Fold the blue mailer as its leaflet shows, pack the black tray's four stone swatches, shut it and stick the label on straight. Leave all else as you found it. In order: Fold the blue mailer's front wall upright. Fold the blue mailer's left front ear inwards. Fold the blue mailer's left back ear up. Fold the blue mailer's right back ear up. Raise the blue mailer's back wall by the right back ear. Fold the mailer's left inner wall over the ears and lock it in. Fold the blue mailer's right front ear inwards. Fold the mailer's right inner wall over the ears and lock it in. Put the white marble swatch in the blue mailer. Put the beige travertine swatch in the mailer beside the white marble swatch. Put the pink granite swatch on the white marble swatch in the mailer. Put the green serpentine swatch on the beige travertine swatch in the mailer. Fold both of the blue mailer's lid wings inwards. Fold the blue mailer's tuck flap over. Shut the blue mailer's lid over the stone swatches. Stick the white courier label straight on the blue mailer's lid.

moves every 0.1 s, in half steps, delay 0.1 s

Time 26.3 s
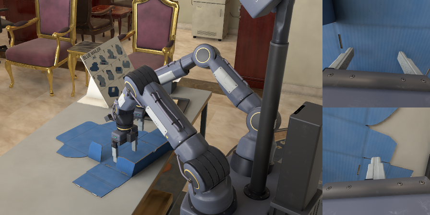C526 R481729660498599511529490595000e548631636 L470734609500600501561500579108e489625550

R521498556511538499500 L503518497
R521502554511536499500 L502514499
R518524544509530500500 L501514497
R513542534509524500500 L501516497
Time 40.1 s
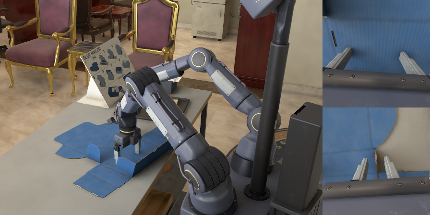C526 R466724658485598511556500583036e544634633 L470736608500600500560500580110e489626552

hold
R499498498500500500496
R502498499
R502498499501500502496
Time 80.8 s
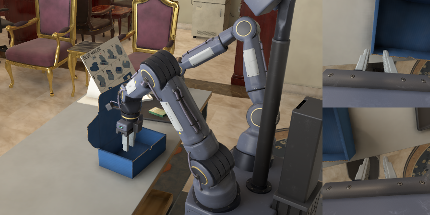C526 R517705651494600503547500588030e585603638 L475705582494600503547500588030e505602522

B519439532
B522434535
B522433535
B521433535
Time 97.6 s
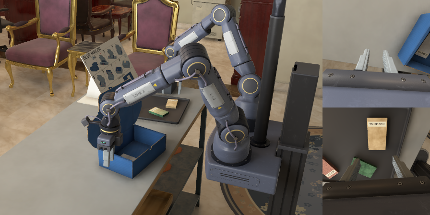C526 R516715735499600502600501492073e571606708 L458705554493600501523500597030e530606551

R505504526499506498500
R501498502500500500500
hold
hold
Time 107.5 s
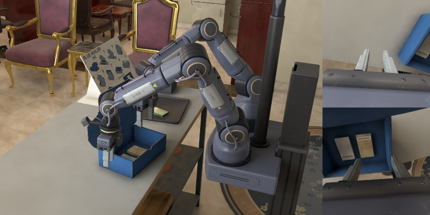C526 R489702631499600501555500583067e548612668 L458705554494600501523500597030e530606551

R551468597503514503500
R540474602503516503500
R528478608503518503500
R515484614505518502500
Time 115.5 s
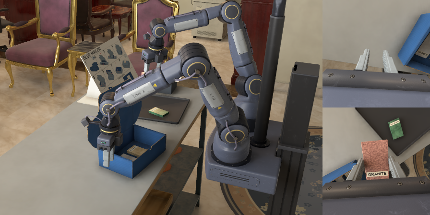C526 R492670680489598514579500561054e574598689 L458705554493600501523500597030e529606551

R515494383500484500500
R511502385500484500500
R504510384500484500500
R498518386498484501500
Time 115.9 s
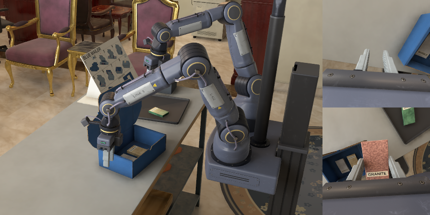C526 R495670657488598513571499570054e573597682 L458705554493600501523500597030e529606551

R489532390498484501500
R483540396498486501500
R475552403500486500500e442534445
R469560409500486500500
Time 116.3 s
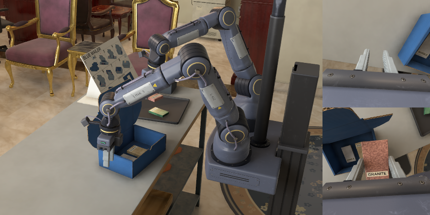C526 R492677634487598511564500577054e565600671 L458705554493600501523500597030e529606551

R463570416500488500500
R460572422498490501500
R459572424499490503500
R457574425499490503500
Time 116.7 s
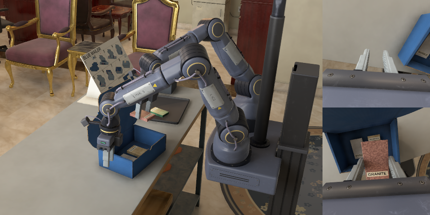C526 R484691617487599510557499582054e553609659 L458705554493600501523500597030e530606551

R457574425499488503500
R460568432498490501500
R476544456
R490516483
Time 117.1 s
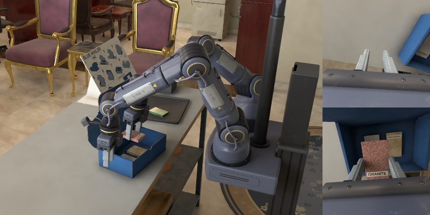C526 R475706602486599509551500586054e543623646 L458705554493600501523500597030e530606551

hold
R503496503
hold
hold
R489536509
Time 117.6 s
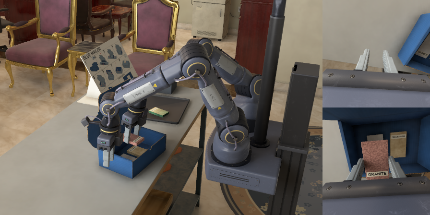C526 R475707601485599509551500586054e541626644 L458705554493600501524500597030e530606551

R479574516
R483602515
R494596505
R503574501
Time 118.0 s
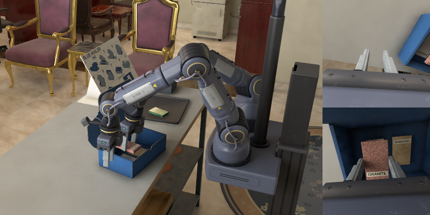C526 R472717603485599509551500586054e537632643 L458705554493600501523500597030e530606551

R503544503
R503518503
R503510501500498500513
R503504501
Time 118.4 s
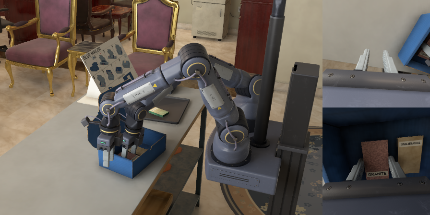C526 R471731603485598509551500586054e535637642 L458705554493600501523500597030e530606551

hold
hold
hold
hold
R503454501
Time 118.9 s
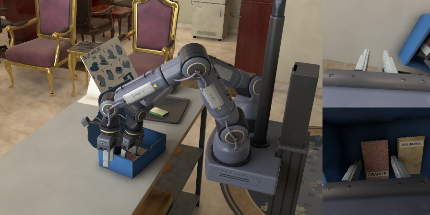C526 R471732603485599509551500586067e535638641 L458705554493600501523500597030e530606551

R503410501
R503382503
R509392511
R519412537499502498500e523446540
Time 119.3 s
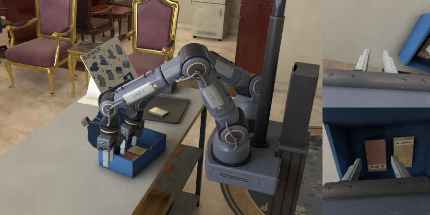C526 R472718603485598509550500586067e538631643 L458705554493600501523500597030e530606551

R534434566e526438561
R545458587498504496500
R550470594498504496506
R549478596498502496500
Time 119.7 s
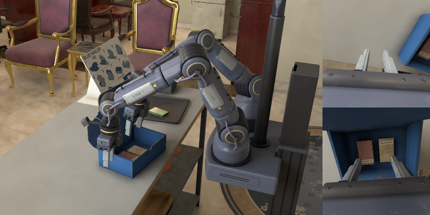C526 R477704615486599508552500586067e544618655 L458705554494600501524500597030e530606551

R549478596498502496500
R550478598497502495500
R549478601497504495500
R545484603497504495500
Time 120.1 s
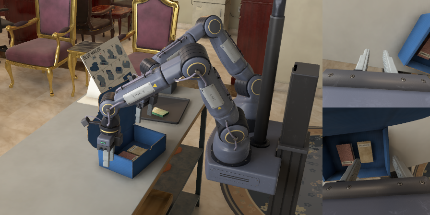C526 R487699634489599507553500585073e553608670 L458705554494600501523500597030e530606551

R541492604497504495500
R536500607
R529506606498502496500
R523514608497502495500
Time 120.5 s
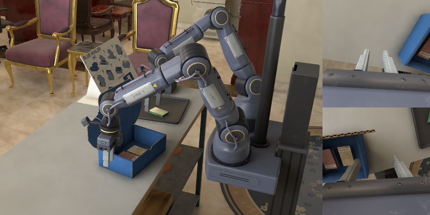C526 R494697653492600505555500584073e562603683 L458705554494600501523500597030e530606551

R519520608497504495500
R514528603
R510532603498502496500
R509536606498502496500
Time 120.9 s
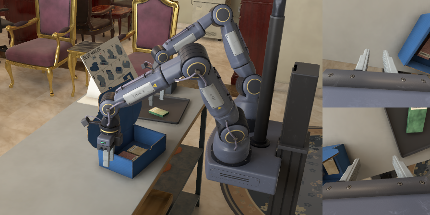C526 R498702677495600503557500582073e566603693 L458705554493600501523500597030e530606551

R506536605498504496500
R505536601498502496500
R506536603497502497500
R506536603497502497500
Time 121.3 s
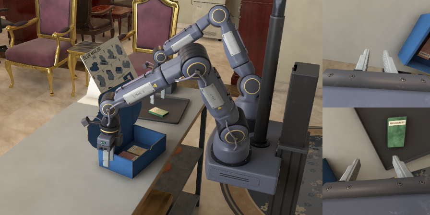C526 R499709698498600502558500582073e565606702 L458705554493600501523500597030e530606551

R507534598498504496500
R503522560
R503508525
hold
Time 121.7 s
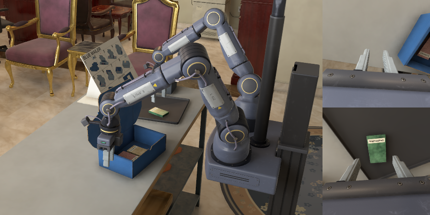C526 R500716716500600500559500581073e563611709 L458705554493600501523500597030e530606551

hold
hold
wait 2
R501498497
hold
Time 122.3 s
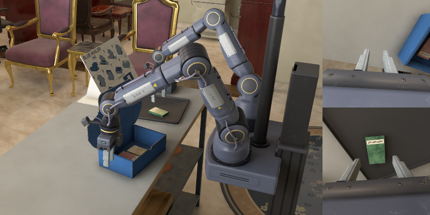C526 R500716717500600500559500580073e563611709 L458705554493600501523500597030e530606551

hold
hold
R503532501
R503564501e470528516
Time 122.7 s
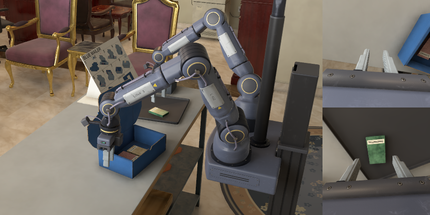C526 R500716716500600500559500580073e563611709 L458705554493600501523500597030e530606551

R504580500
R502566499
R504550498
R503530501
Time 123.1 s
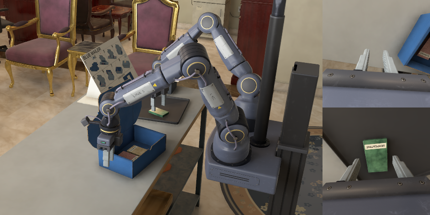C526 R500730716500600500559500580073e556617711 L458705554493600501523500597030e529606551

R503518501
R501510502
hold
hold
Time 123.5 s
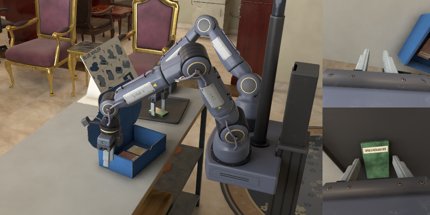C526 R500735716500600500559500580073e554619712 L458705554493600501523500597030e530606551

R502498499500498500460
R502498499500498500460
R502498499500500500460
hold
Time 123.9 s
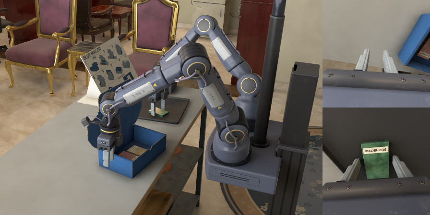C526 R500735716500600500559500581073e554619712 L458705554493600501523500597030e530606551

R503498501501500502460
R503500501501500502460
R503500501500500500490
R503500501500500500490
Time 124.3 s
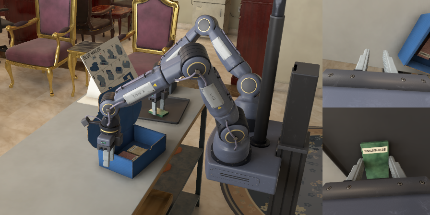C526 R500735716500600501559500581054e554619712 L458705554493600501523500597030e530606551

R502500499500500500490
hold
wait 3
R503484501
R502466499
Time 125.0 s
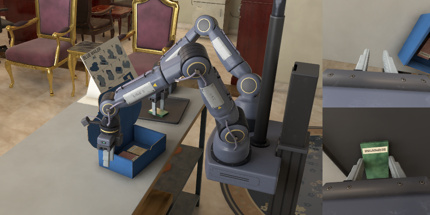C526 R500735716500600500559500581054e554619712 L458705554493600501523500597030e530606551

R500432496
R502408486
R507410457500498500500
R510432425
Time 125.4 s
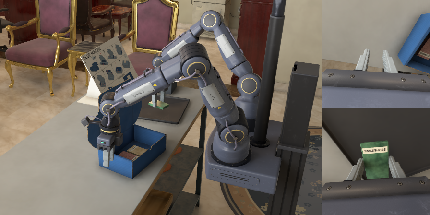C526 R500720714500600501559500581054e559613710 L458705554493600501523500597030e530606551

R510456403500498500500
R510464392498496501500
R512472391
R512472391500496500500
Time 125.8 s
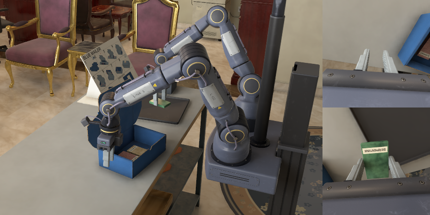C526 R501712697500600500557500582054e564606702 L458705554494600501523500597030e529606551

R505474392
R501476392500498500500
R494482391497498499500
R488486393498496501500
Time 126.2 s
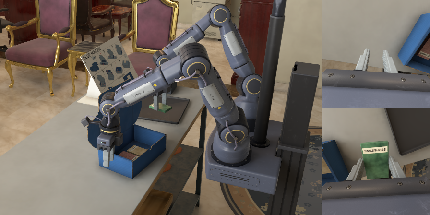C526 R502707672500600501556499583054e564603693 L458705554493600501523500597030e529606551

R480490390500496500500
R476494394500496500500
R468498392e453526447
R464502398498496501500
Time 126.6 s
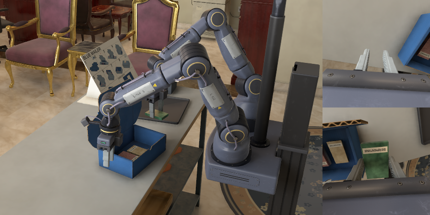C526 R498705650500600501554499584054e558605683 L458705554493600501523500597030e529606551

R460504399
R460504399
R460504398501498502500
R462504403501496502500
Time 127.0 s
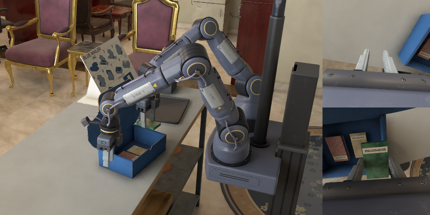C526 R489707629500600500552500585054e548612670 L458705554493600501523500597030e530606551

R477502440
R493500479
R501496502498500501500
hold
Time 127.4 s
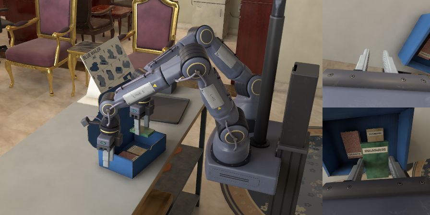C526 R485707618500600501551499586054e543618661 L458705554493600501523500597030e530606551

R499504503
R488536508
R481574515
R484596514
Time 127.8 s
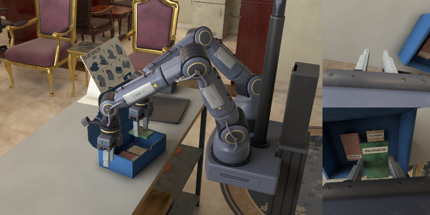C526 R483712619500600501551499586054e542619660 L458705554493600501523500597030e530606551

R494598507
R503572501
R505544502
R503520501
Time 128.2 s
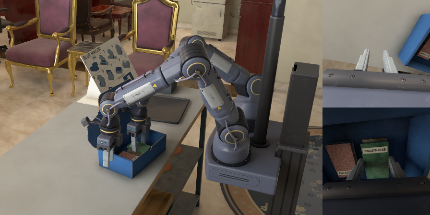C526 R481730620500600500551500586054e535628658 L458705554493600501523500597030e530606551

R503512501500500500513
hold
hold
hold
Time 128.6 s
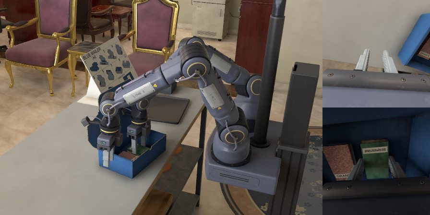C526 R481732620500600500551500586054e534629658 L458705554493600501523500597030e530606551

hold
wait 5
R502498504
hold
R503498503
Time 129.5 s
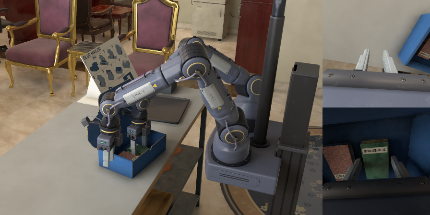C526 R481732620500600500551499586067e534629658 L458705554493600501523500597030e530606551

hold
hold
R503452501
R502408504
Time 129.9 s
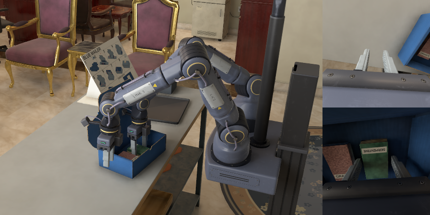C526 R482732620500600501551499586067e534629658 L458705554493600501523500597030e530606551

R504382509
R514392520500498500494e534452535
R526420552501494502500
R538452584501490502489
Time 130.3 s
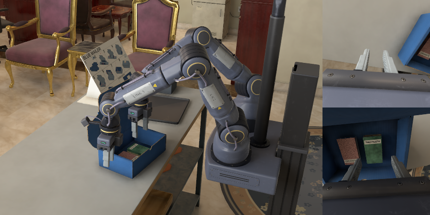C526 R483710623500600500550500587067e541620662 L458705554494600501523500597030e530606551

R548480604501488502500
R551490606501488502492
R550498605501490502500
R549498607501488502495
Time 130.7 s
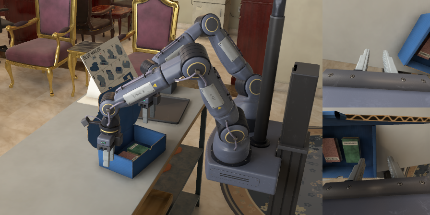C526 R492706643498600501543500590051e551610677 L458705554494600501524500597030e530606551

R550496605501488502500
R550496605501488502494
R551496606501488502500
R549498607501490502495
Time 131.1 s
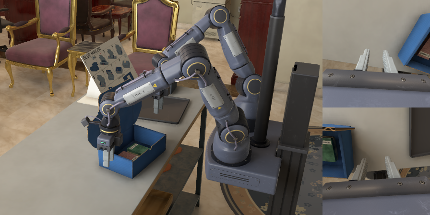C526 R502706665496600501535501594040e562604690 L458705554494600501523500597030e530606551

R549496607503490501500
R548496605503488501495
R550498605501488502500
R546498596501490502500
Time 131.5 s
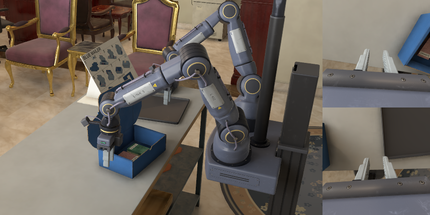C526 R511705686495600501527500596030e575601700 L458705554494600501523500597030e529606551

R533498566501494502500
hold
hold
hold
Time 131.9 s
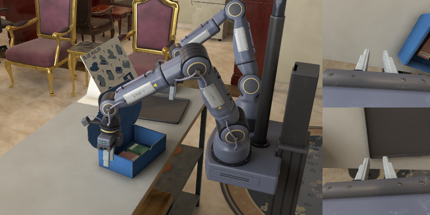C526 R516705697493600501523501597030e583600704 L458705554493600501523500597030e530606551

hold
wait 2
R500500500
hold
hold
